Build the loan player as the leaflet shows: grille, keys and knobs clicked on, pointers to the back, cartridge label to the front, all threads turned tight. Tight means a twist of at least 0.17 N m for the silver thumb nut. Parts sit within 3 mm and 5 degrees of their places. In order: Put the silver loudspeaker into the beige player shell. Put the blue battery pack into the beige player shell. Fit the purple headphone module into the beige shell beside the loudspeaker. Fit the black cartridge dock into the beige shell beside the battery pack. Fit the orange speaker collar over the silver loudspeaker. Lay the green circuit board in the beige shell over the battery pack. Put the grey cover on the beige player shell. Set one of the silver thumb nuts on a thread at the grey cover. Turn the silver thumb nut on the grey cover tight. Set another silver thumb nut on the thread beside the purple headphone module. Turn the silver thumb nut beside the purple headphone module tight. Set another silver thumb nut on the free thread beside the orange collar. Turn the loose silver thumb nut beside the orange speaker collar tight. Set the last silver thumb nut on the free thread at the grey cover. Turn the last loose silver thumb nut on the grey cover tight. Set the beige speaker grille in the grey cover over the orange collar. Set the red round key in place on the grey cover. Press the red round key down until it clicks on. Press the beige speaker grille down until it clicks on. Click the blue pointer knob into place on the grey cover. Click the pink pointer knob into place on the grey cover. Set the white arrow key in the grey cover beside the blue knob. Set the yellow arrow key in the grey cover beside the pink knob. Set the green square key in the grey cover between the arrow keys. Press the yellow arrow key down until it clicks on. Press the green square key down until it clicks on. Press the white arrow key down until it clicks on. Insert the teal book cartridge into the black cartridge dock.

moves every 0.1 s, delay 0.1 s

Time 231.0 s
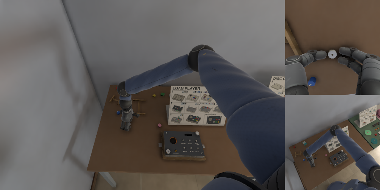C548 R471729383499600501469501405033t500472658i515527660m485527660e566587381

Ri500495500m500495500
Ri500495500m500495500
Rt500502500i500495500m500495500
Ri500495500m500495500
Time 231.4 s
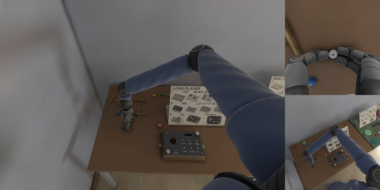C548 R471729383499600501469501405020t500478658i515521660m485521660e566586381

Rt500503500i500495500m500495500
Rt500499500i500499500m500495500
Rt500499500m500499500
Rt500502499i500498499
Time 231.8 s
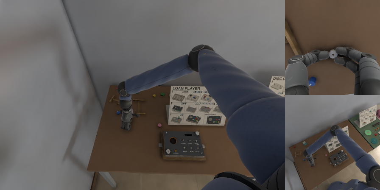C548 R471729383499600501469501405014t500479659i515517661m485516660e566586381

Rt500505498i500497499m500499499
Rt500504498
Rt500504498i500496498m500497498
R499496499
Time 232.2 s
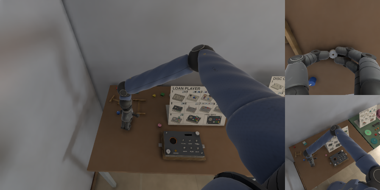C548 R471729383499600501469501405013t500480658i515517660m485516660e566586381

R499493499t500503499
R500491499m500497499
R500489499
R499485499
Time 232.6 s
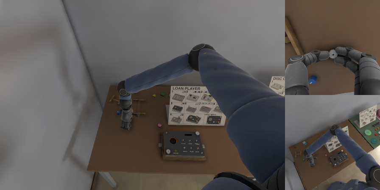C548 R472727383499600501469501405013t500481658i515517660m485515660e567585381

R499486499
R499492499
hold
hold
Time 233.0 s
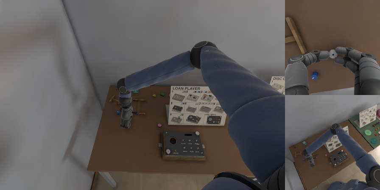C548 R472723383499600501469501405013t500481658i515517660m485515660e568583382

R500493499500496500500
R502485498500491500500
R511474495500483500500
R522468490500475500500e521469503
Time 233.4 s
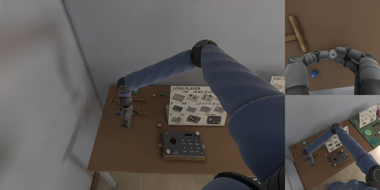C548 R472720383499600501474501403013t500481658i515517660m485515660e568581382

R539468485500467500500e533463501
R552474480500462499500t500504499i500495498m500496498
R560482478500460499500i500494498
R562488477499459500500t500505498
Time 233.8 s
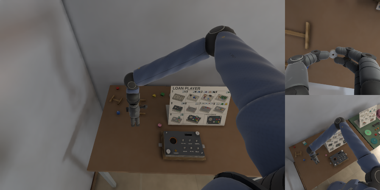C548 R487708377499600502519502402013t500481658i515517660m485515660e582566382

R562493476499458500500
R562496476500459499500i500495497e552484483
R561500476500460499500e552486481
R558504478499461499500
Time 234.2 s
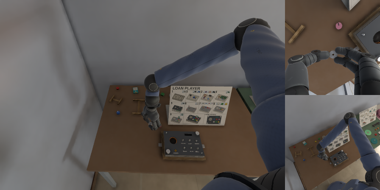C548 R510705369498600502567503425012t500481658i515516661m485515660e604558376

R548508481499467499500e552510475
R537510485499474500500e549524472
R524511490500482500500e534522479
R512509495500489499500e518518488
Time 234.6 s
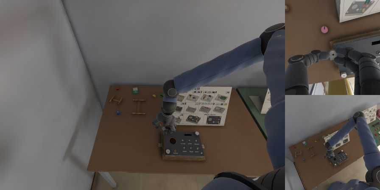C548 R534709361499600501596502472012t500481658i515516661m485515660e625561366

R502504498500495499500e507510495
Rt500503499
Rt500502499m500497498
hold
